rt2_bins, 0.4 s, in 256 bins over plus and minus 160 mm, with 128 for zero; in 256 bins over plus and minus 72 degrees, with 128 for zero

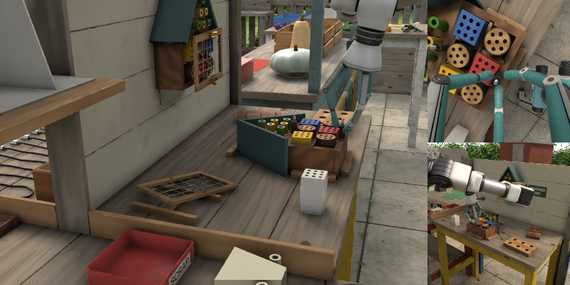R 327 -248 954, 15 -14 -98, -86 48 -19, 19, tips 0 -16 199, 14 8 200, -14 8 200. Base. Camera 738 821 1310, -9 -94 -34, -99 10 -2

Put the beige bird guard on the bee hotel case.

0 173 149 161 133 129 121 224 128 127 129 128 128 128 128 128 128 128 128 128
